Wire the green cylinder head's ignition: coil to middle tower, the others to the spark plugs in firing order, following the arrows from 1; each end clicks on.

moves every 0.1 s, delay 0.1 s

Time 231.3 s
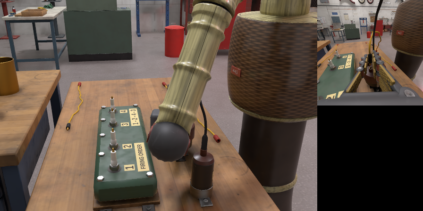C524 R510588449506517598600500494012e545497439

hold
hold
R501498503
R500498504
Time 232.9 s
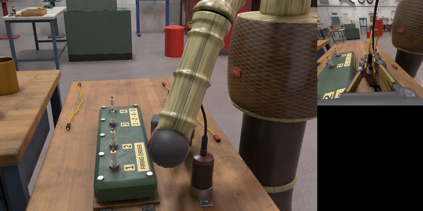C524 R510592450506517598600500494012e545501439

R501512502
R501516502
R501513502
R501511502
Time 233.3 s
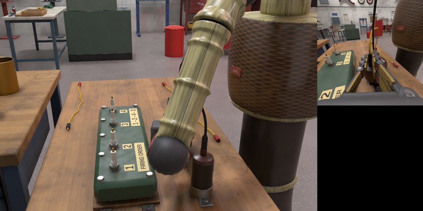C524 R510595450506515599600501493012e546507440

hold
hold
R501504503
R501498503
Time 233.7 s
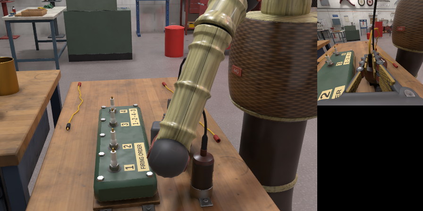C524 R510596450506514599600501493012e546509440

R501496503
hold
hold
R501496502500500501512
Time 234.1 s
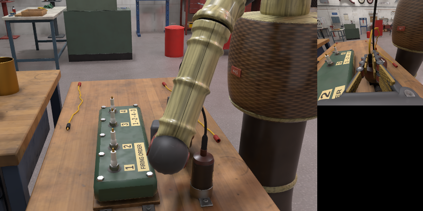C524 R510595450506516598600500493012e545504440

hold
hold
hold
hold
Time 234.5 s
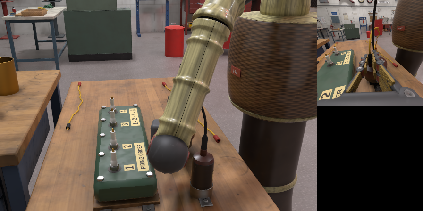C524 R510595450506517598600501493013e545504440

R502499502
hold
hold
hold
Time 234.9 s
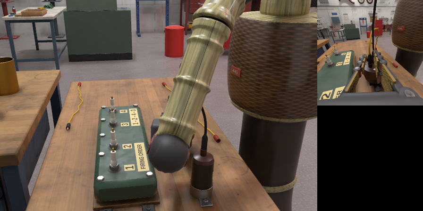C524 R510595450506516598600501493024e546504439

R499494493
R495489484498501499500
R485480477491505498500
R475473480483510497510
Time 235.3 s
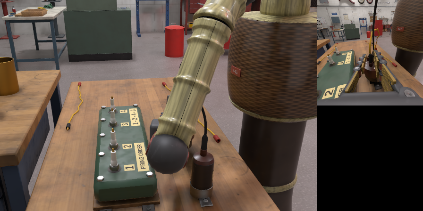C524 R509593446507517598600500493024e546505439

R463468494475517497500
R458469512471522498500
R462473530470526501500
R473478540472528504500
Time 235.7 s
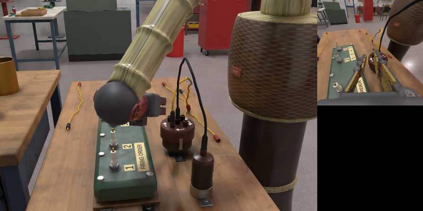C524 R495583442527545585596491474024e533487447

R487484545474529506500
R498490545477530508500
R507494546480532510500
R511497546482534511500
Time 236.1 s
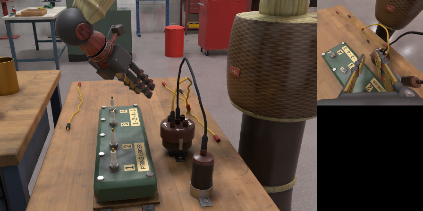C524 R487577460550573546580482442034e520456472

R515499545484535512500
R518501544488537512500
R520502542491538513500
R521503540494538513500
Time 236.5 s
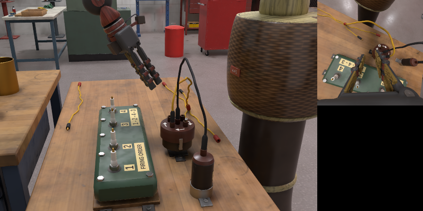C524 R493577478548588502546476415034e521433499

R522504539497539512500
R523505537500539510500
R524507536502539508500
R524508535504540507500
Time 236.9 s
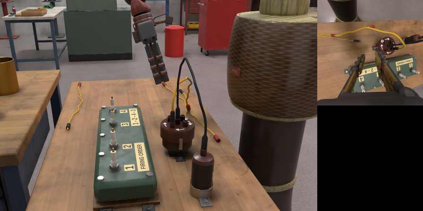C524 R501579495525593475498475403034e530420518

R524509535506540505500
R525509534507540504500
R525511534508540502500
R526513535508540500500
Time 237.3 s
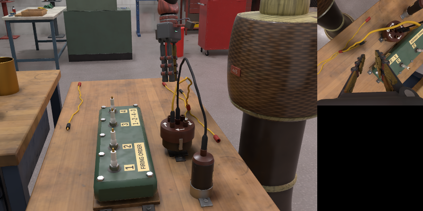C524 R510583509502596473447479418034e540416528

R525516535508540497500
R524519535508540496500e499512509
R523524537507540494500
R524529538506540493500
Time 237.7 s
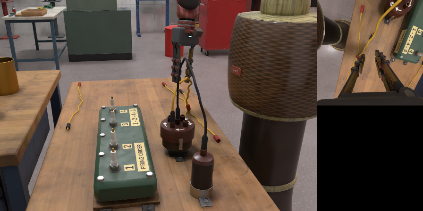C524 R521590524492599486410487459034e547419533

R521532533505536494500
R517534526504530495500
R511530516503521496500
R504523508501514497500
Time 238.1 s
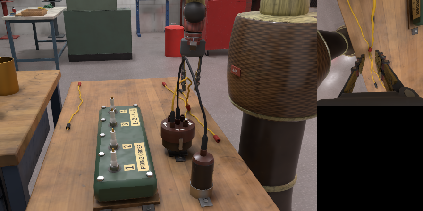C524 R530603539497600495400498509034e545431540

R499513502501507499500
hold
hold
R501498499500500501500
